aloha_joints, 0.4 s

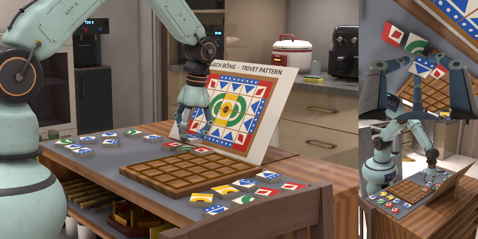R joints 0 35 94 9 48 81, 503 24 71, -8 11 -99, 4 -99 -11, 47, tips 0 -29 145, 30 14 146, -30 14 146. Torso joints 286. Base. Camera -385 -1038 418, 61 76 -21, 78 -63 0
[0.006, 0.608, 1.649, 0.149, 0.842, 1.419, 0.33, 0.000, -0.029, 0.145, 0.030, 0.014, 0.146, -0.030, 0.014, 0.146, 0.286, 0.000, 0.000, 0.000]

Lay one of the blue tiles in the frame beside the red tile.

[0.169, 0.635, 1.603, 0.167, 0.903, 1.289, 0.23, 0.000, -0.029, 0.145, 0.023, 0.014, 0.145, -0.024, 0.013, 0.145, 0.286, 0.000, 0.000, 0.000]
